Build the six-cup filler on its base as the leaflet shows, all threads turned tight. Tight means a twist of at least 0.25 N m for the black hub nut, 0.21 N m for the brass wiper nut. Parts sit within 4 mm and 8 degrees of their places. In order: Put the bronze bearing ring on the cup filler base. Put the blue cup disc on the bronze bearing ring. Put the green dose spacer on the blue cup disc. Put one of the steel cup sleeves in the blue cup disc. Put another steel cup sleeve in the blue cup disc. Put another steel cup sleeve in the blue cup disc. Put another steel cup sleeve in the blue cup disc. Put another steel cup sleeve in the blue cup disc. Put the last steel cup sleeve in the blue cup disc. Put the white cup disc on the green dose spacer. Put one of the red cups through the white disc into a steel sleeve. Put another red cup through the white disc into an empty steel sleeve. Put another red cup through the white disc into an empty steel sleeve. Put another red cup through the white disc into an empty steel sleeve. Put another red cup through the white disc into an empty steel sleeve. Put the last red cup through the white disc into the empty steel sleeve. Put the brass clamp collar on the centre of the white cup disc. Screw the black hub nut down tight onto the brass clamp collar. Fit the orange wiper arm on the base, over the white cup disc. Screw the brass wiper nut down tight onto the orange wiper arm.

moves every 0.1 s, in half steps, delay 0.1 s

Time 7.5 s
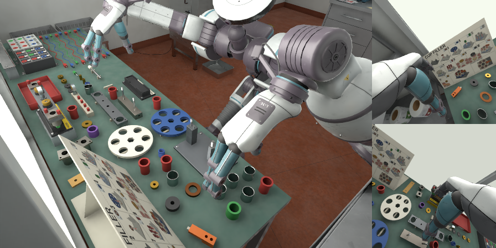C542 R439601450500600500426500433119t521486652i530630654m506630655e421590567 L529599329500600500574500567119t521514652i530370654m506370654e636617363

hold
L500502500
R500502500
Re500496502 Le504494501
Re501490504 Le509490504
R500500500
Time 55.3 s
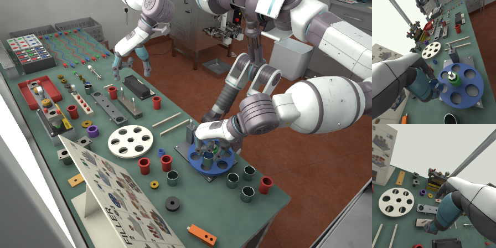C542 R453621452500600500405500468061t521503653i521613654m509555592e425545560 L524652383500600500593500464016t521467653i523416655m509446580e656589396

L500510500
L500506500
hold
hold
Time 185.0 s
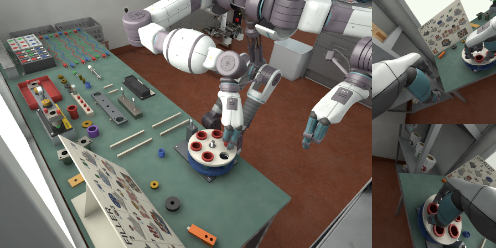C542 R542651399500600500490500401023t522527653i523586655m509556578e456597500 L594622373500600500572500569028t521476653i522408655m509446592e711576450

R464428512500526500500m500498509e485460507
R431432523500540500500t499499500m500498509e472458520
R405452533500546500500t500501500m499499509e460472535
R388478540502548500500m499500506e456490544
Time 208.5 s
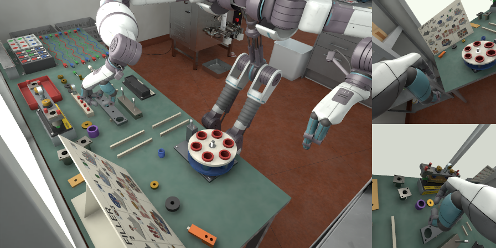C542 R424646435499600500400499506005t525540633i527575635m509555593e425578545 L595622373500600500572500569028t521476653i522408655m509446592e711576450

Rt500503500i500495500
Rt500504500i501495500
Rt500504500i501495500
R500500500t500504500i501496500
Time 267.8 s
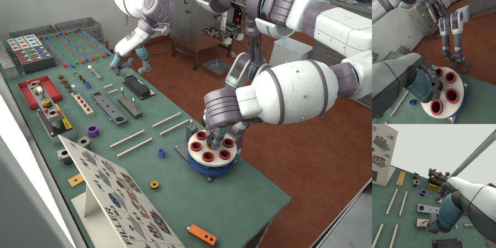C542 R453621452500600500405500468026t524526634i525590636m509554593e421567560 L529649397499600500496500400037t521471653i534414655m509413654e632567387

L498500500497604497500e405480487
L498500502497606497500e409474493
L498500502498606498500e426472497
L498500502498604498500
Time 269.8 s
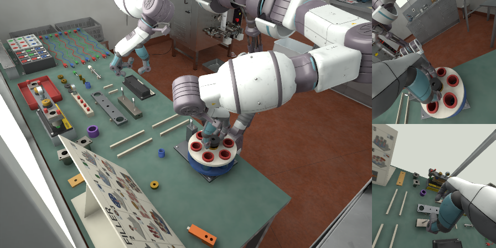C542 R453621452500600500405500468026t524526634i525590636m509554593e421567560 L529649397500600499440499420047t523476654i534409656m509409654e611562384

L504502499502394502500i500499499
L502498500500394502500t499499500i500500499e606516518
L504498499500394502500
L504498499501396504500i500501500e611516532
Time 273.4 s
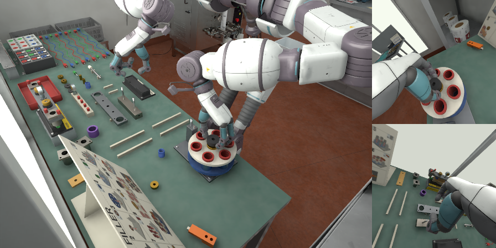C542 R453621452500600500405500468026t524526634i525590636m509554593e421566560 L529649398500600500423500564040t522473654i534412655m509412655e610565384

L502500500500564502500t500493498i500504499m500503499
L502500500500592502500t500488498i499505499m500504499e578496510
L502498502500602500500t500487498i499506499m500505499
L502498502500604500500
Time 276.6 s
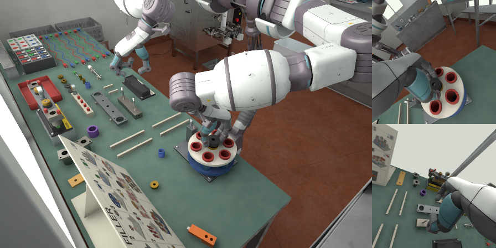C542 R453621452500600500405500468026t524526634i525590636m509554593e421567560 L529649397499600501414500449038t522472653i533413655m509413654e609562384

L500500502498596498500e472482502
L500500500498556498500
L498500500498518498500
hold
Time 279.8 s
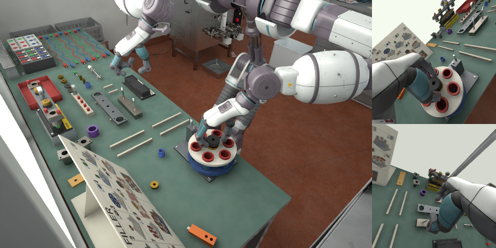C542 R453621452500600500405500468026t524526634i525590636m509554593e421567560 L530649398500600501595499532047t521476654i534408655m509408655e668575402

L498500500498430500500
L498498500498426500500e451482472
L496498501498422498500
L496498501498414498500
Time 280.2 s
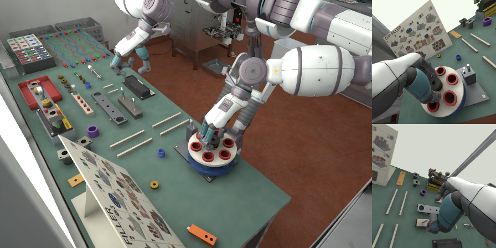C542 R453621452500600500405500468026t524526634i525590636m509554593e421567560 L529649398499600501565500576047t521476654i534408655m509408655e662573398

L497502503498406498500e385478451
L496500501497400497500e365470451
L496500501499398496500
L496500501499396496500e361480470
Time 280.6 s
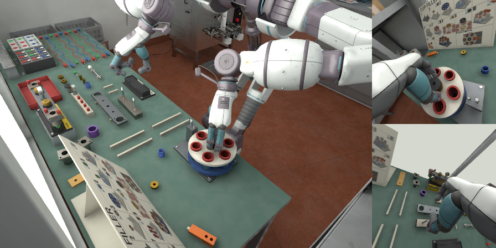C542 R453621452500600500405500468026t524526634i525590636m509554593e421567560 L529649398498600501500499600047t521476654i534408655m509408655e640568389

L496498501499394496500e375482478
L498498500499396494500e391490486
L500502500501410494500e419494493
L496494499499448496500
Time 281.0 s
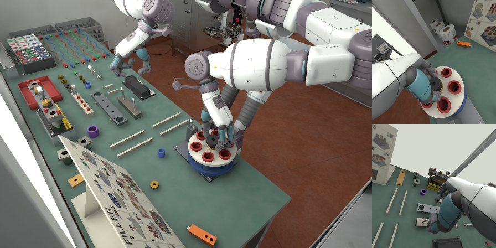C542 R453621452500600500405500468026t524526634i525590636m509554593e421568560 L529649398499600500430499571047t521476654i534408655m509408655e616566384

hold
L500498500500498498500
hold
hold
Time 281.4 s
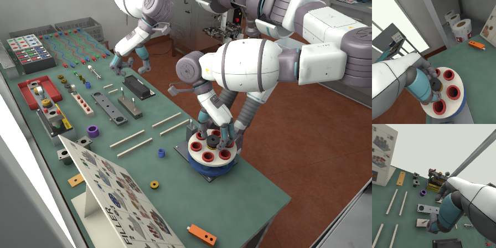C542 R453621452500600500405500468026t524526634i525590636m509554593e421567560 L529649398500600499420500560047t521476654i534408655m509408655e610565384

L500500500502504500500t500496500i500504500m500503500
L500500500502508500500t500494500i500507500m500505500
L500500500500516500500t500494500m500505500
L502500502500530500500t500495500i500502500m500505500
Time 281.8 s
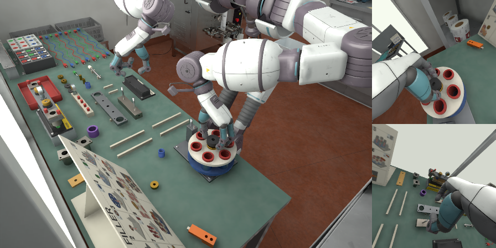C542 R453621452500600500405500468026t524526634i525590636m509554593e421567560 L529649398500600500423500564040t522472654i534412655m509411655e610565384

L502500502500560502500t500497499i499503499m500501499e542492505
L502500502500590502500t500492498i499506499m500502499
L502500502500602502500t500488497i499508498m500504498e599502514
L504500501498606502500t500488497
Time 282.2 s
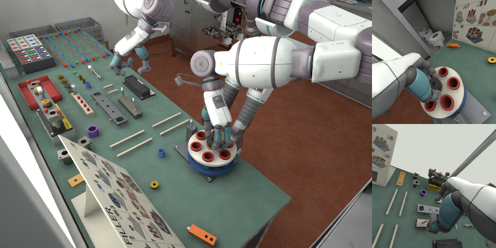C542 R453621452500600500405500468026t524526634i525590636m509554593e421567560 L529649398501600501464500593038t522471653i534413655m509412654e619564385

L504498499498606502500t500488497i499508498m500506498e636518532
L504498499500604502500m500505499
L504498499500598502500
L504498499501592504500
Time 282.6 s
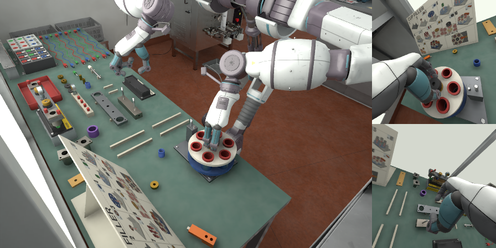C542 R453621452500600500405500468026t524526634i525590636m509554593e421567560 L529649398502600500539499592037t522471653i534413655m509413654e644567391

L504498499501584504500
L504498499503576503500
L504500499502572502500
L502500500502568502500
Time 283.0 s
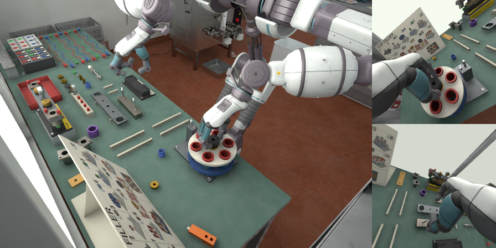C542 R453621452500600500405500468026t524526634i525590636m509554593e421567560 L529649398501600499585499553037t523470653i534413655m509413654e663573399

L502500500502564502500
L504498499502562502500
L503498497502562502500
L502500498502562500500t499489498i499509498m500506498
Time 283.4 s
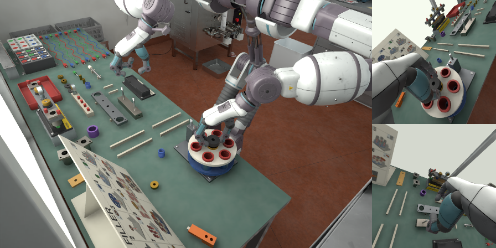C542 R453621452500600500405500468026t524526634i525590636m509554593e421567560 L529649398500600499600500507037t522470653i534412655m509412654e667574402

L502498498502562500500
L502498498502562500500
L500500498502566500500e453482473
L500500498502574498500
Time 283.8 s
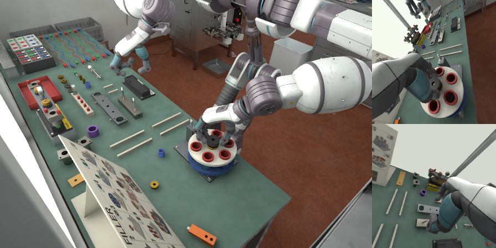C542 R453621452500600500405500468026t524526634i525590636m509554593e421567560 L529649398499600499592500461037t521470653i534413655m509412654e663573399

L500498498502580498500
L500500498502590498500
L500500498502600498500e396482461
L498498498502604498500
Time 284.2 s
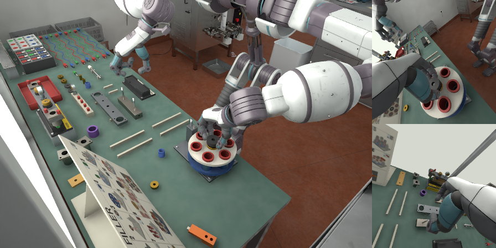C542 R453621452500600500405500468026t524526634i525590636m509554593e421567560 L529649397499600499551500414037t520470653i534413655m509412654e649570392

L498498500500606498500e387484469
L498500500499606496500
L498498500499606496500e394482482
L498498500499606496500
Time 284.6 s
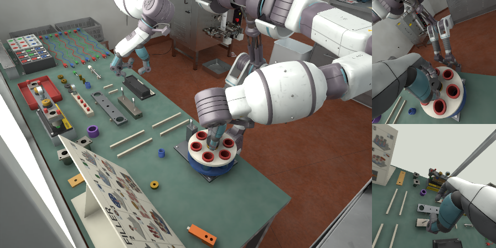C542 R453622452500600500405500468026t524526634i525590636m509554593e421567560 L529649397499600500475500403037t521470653i534413654m509413654e627567386

L498500502497606497500e415472494
L498500502498606498500e426470497
L498498500498606498500
L500500500497606497500e459482500
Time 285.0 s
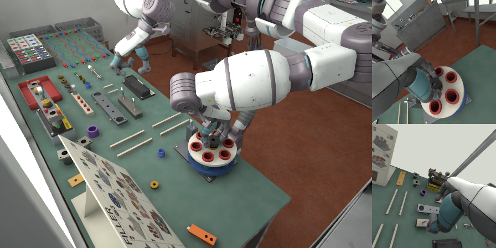C542 R453621452500600500405500468026t524526634i525590636m509554593e421567560 L529649398499600501414499449037t525471653i534413654m508414654e609562384

L500500500498596498500
L497498505500558498500t492488497i499506499
L499498504498520498500
Lt491488497
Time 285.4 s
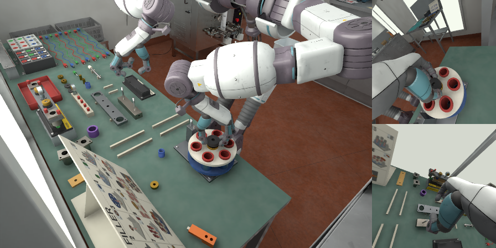C542 R453621452500600500405500468026t524526634i525590636m509554593e421567560 L529649397500600501400500501037t526471653i534414655m509413654e604560384

hold
Lt494492498i500505499m500503499
L498500500500500500500t499498500i500501500m500501500
L498500500500494500500t501500500i500499500m500499500
L500500500500484500500t501501500
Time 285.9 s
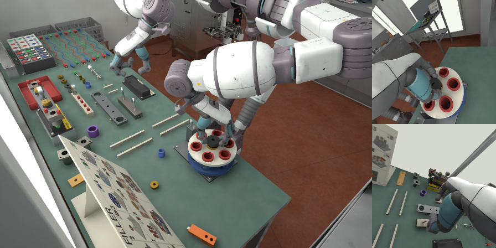C542 R453621452500600500405500468026t524526634i525590636m509554593e421567560 L529649397500600500400500500038t525471653i534413655m508413654e603560384

L500500500500468500500i500499500e502502500
L500500500500436500500t500501500m500499500
L500500498500408502500t501503500i500497500m500497500e529508500
L502500498502396502500t501503500i499497500
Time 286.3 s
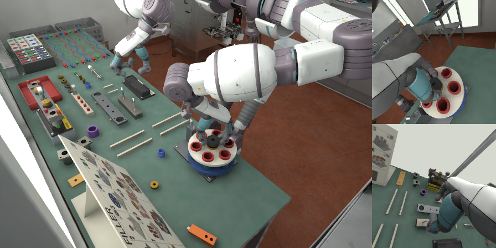C542 R453622452500600500405500468026t524526634i525590636m509554593e421567560 L529649398500600499404500473041t526473653i534411655m508412654e604561384

L503500497502394502500m500499500e560512502
L506506499502394500500t500501500
L502498498500394502500t498500500e588518508
L502496498500394502500t496500500i501500500m500499500
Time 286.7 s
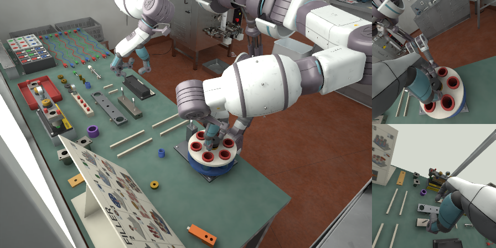C542 R454622452500600500405500468026t524526634i525590636m509554593e421568560 L529650397501600499451500413046t526475653i533408655m508409654e616564384

L504500499502394502500e602514519
L504500501503394503500t497500500
L504500499501394504500e613516533
L504502499500398502500
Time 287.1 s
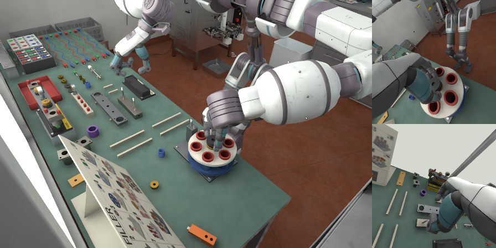C542 R453621452500600500405500468026t524526634i525590636m509554593e421567560 L529649397501600500527499404047t523476653i534408655m508408654e637567388

L502498500499402504500
L502500502499414504500
L502498502499426504500
L500500502501430504500
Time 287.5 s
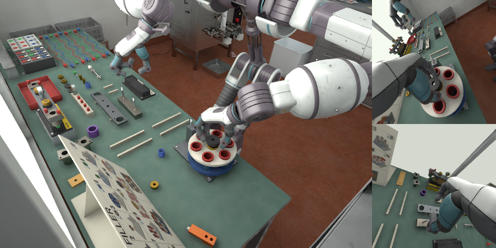C542 R453621452500600500405500468026t524526634i525590636m509554593e421567560 L529649397501600500584499445047t522476653i534408655m508408654e657570396

L500500502500434502500
L502500502498436502500
L502500502498438500500
L500500502498450502500
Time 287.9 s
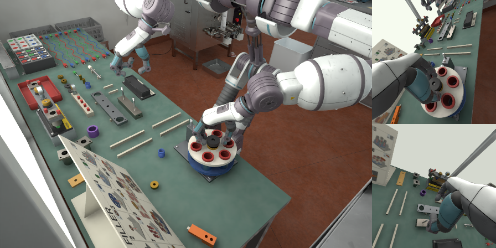C542 R453621452500600500405500468026t524526634i525590636m509554593e421567560 L529649398501600501600499493047t522476653i534408655m508408654e666573401

L498498500498474502500
L500500500
hold
hold
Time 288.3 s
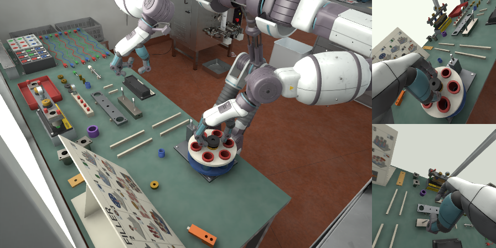C542 R453621452500600500405500468026t524526634i525590636m509554593e421567560 L529649398500600500599500516047t522476653i534408655m508408654e668574402

L500500500500504500500t500497500i500504500m501503501
L500500500500508500500t500495500i500506500m501504501
L500500500500516500500t500495500i500506500m500505500
L500500500500528500500t499495500i500501500m500501500
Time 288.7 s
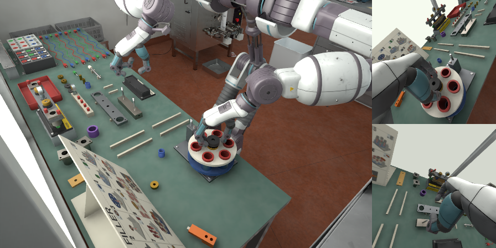C542 R453621452500600500405500468026t524526634i525590636m509554593e421567560 L529649398500600500599500513043t522473653i534410655m509410655e668574402

L500500500500542500500t499500500i499503499m500502499
L502502500500554500500t500496499i499505499m500503499
L500500500500562500500t500492498i499508498m500506498
L500500500500568500500t500489497i499510498m500507498
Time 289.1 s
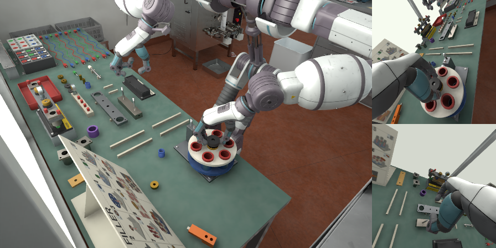C542 R453621452500600500405500468026t524526634i525590636m509554593e421567560 L529649398500600500599500484040t522471653i534411655m509411655e665573400

L500500500500572500500e447484470
L500500500502570498500
L500500500502546498500t496490498
L500500498t493490498
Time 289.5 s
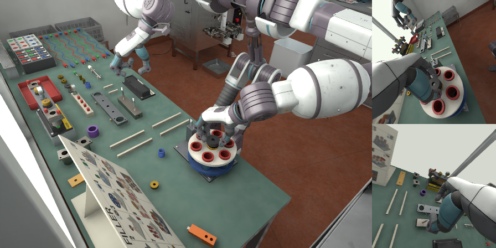C542 R453622452500600500405500468026t524526634i525590636m509554593e421567560 L529649398499600500578500438037t527470653i534413655m509412654e655571395

Li500506499
hold
Lt492488497i499507499m500507498
L499500496498508500500t492480495i499511498m500511497
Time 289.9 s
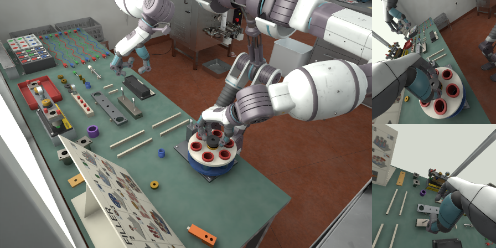C542 R454621452500600500405500468026t524526634i525590636m509554593e421567560 L529649398500600501573501432036t527469653i534414655m509412654e653570394

L499500496498518500500t492479494
L497500497500544498500t491479494i499512497m500512496
L495502497500572498500t491479494
L495502497500586500500e414486469
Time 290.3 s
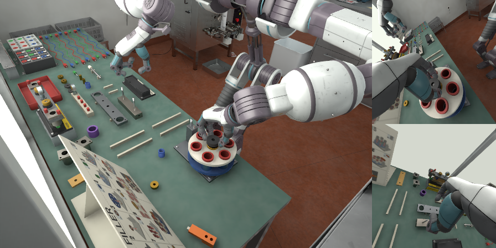C542 R454621452500600500405500468026t524526634i525590636m509554593e421567560 L530649398500600500562500422034t527468653i535415655m508413655e649570392

L496500499498584500500
L496500499498554498500t488479494
Lt485479494
L498500498500508498500t482479494m502511497
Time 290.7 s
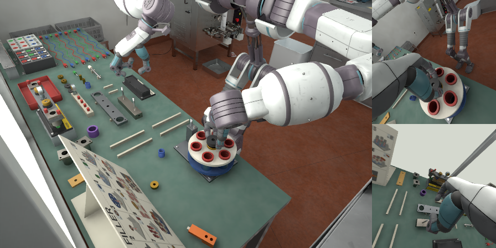C542 R453621452500600500405500468026t524526634i525590636m509554593e421567560 L529649398499600500515501401033t532468653i535415654m507414654e635568388

hold
hold
L496500501498542500500e457490491
L496502501498582500500
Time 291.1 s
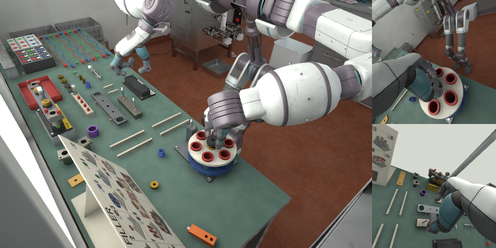C542 R454621452500600500405500468026t524526634i525590636m509554593e421567560 L529649398500600501514501401033t531468653i535415654m508413655e634568387

L492502500498598498500t494479494m500512496e404486484
L486502501498592498500e407488487
L488500501498558498500
L492500502498524498500t488482495i498510498
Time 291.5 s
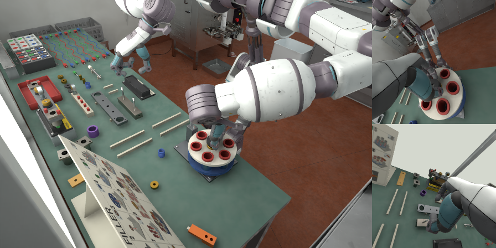C542 R454621452500600500405500468026t524526634i525590636m509554593e421567560 L530649397499600501454500411030t535466653i534417654m508414654e619566385

hold
hold
L490498502t494487497i499507498m500508497
Lt497496499i500502499m500503499
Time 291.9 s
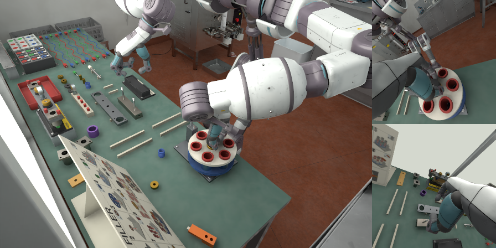C542 R454621452500600500405500468026t524526634i525590636m509554593e421567560 L530649397500600501446501416028t536465652i534418654m508415654e616565384

Lt500501500i500499500m500499500
hold
Lt498501500i499500500m500499500
L494492501t498501500i499500500
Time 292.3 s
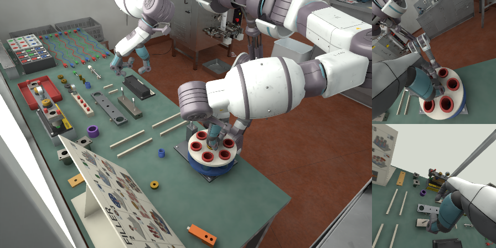C542 R454621452500600500405500468026t524526634i525590636m509554593e421567560 L529649397500600501445501416032t539467652i534415655m508413655e616565384

L496468501t498503500i500498500m500497500
L497444495t492507501i500494500m500494500
L495438466498498500500t488508501m501495500e500478502
L492450434t488506501m501498500e488480501
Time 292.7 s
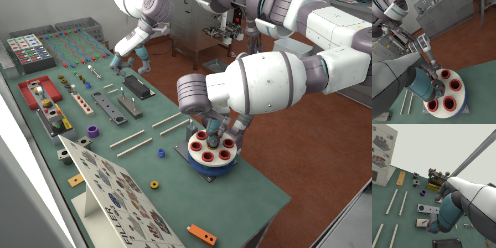C542 R453621452500600500405500468026t524526634i525590636m509554593e421567560 L528643397500600500445500416039t536470653i534412655m508410655e616564385

L489476408500498500500t491503500e477490499
L488500396500496498500t495501500e467502497
L488516394t497500500e458506497
L488518396498498500500t498500500e456508497
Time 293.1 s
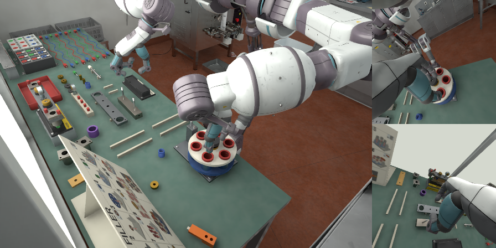C542 R453621452500600500405500468026t524526634i525590636m509554593e421567560 L527636380500600501447501415048t523476653i534408655m509408655e612561384

L489520398e453512498
L489522398496498499500t499500500e440512498
L488526396496496499500e433514500
L488526394
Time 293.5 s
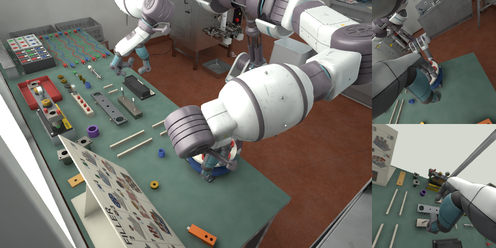C542 R454621452500600500405500468026t524526634i525590636m509554593e421567560 L524640357500600502448501414048t522476653i534408655m509408655e601564384

L488528396496498499500
L487530402496498499500
L490528416
L492526434
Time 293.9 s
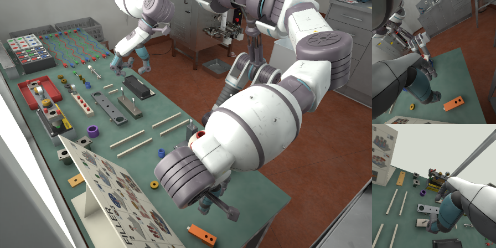C542 R453621452500600500405500468026t524526634i525590636m509554593e421567560 L521645335500600502450501413048t521476653i534408655m509408655e582570385

L495526458
L498524480
L500516492496498499500
L502510498
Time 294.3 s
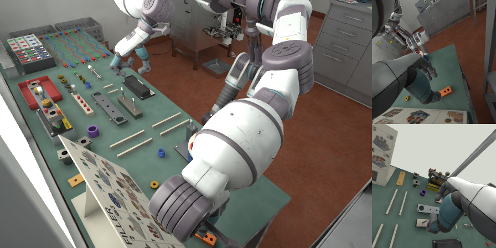C542 R453622452500600500405500468026t524526634i525590636m509554593e421567560 L520650325500600501450501413048t521476653i534408655m509408655e568577389

L500506500
hold
hold
hold
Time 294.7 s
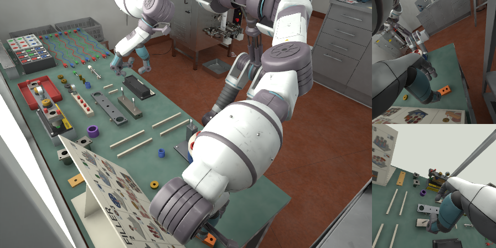C542 R453621452500600500405500468026t524526634i525590636m509554593e421567560 L520652325500600500451500413048t521476653i534408655m509408655e568578389

L500506502500504500500t500498500i500502500m500502500
L501516504t500495500i500506500m500505500
L501534504500504500500t500499500i500502500m500501500
L498548502t500494499i499503499m500503499e485522505
